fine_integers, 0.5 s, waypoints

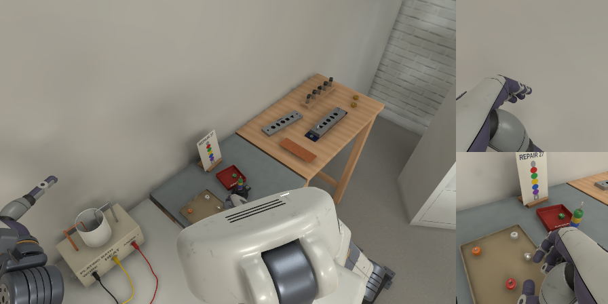R 397 -416 60, 49 25 -83, 47 -88 2, 15, tips 17 26 106, 17 68 108, 7 44 74, -10 40 66, -21 39 59. L 555 24 621, 51 -86 -3, -85 -50 -16, 96, tips 15 12 123, 21 -106 124, 4 -106 125, -13 -107 122, -28 -104 102. Base. Camera 22 145 1098, 37 -58 -73, -85 -53 0
39656,-41589,5959,-28040,-7136,-8505,1514,1708,2571,10643,1709,6818,10766,651,4351,7410,-957,4039,6619,-2106,3938,5913,55532,2418,62077,15805,-10736,16736,9600,1502,1196,12309,2112,-10566,12424,396,-10620,12530,-1257,-10689,12155,-2816,-10437,10222,0,0,0

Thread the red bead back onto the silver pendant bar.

42549,-39369,505,-27714,-7255,-8491,1527,1754,2526,10724,1704,6818,10760,652,4354,7423,-964,3977,6557,-2085,3939,5915,55547,2401,62064,15803,-10738,16733,9600,1502,1195,12310,2112,-10563,12425,396,-10616,12531,-1257,-10692,12153,-2815,-10435,10223,0,0,0
